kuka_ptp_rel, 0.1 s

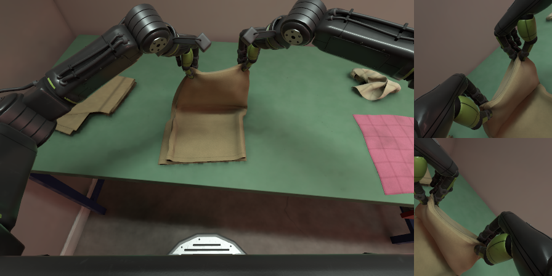R joints 90 40 -90 93 66 -49 40, 605 -110 1023, 12 13 -98, 91 39 16, 1, tips 17 33 124, 21 49 125, 4 49 126, -13 47 122, -28 49 109. L joints 70 26 -62 96 46 -73 42, 582 36 1020, 11 -11 -99, -93 34 -14, 5, tips 16 -28 124, 19 -49 125, 5 -48 126, -13 -47 122, -28 -49 109. Torso joints 442. Base. Head -1 57. Camera 95 -1 1398, 55 0 -84, -1 -100 0

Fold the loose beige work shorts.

R: PTP_REL {A1 -0.30, A2 0.70, A3 -0.03, A4 1.63, A5 -1.06, A6 -0.20, A7 1.24}
R: GRIP(0.5)
L: PTP_REL {A1 -0.53, A2 0.45, A3 -0.06, A4 1.28, A5 -0.45, A6 -0.26, A7 0.69}
L: GRIP(0.0)
